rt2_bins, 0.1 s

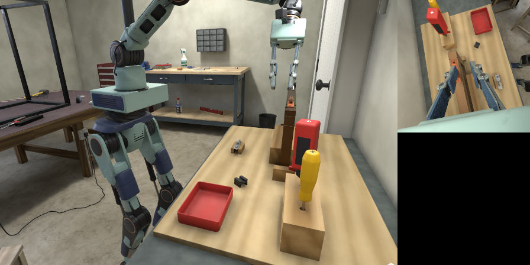R 669 -1 289, 9 -48 -87, -98 -20 1, 34. Camera 835 -728 398, -50 79 -35, 85 53 -3

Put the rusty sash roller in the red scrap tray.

0 133 129 125 128 128 128 192
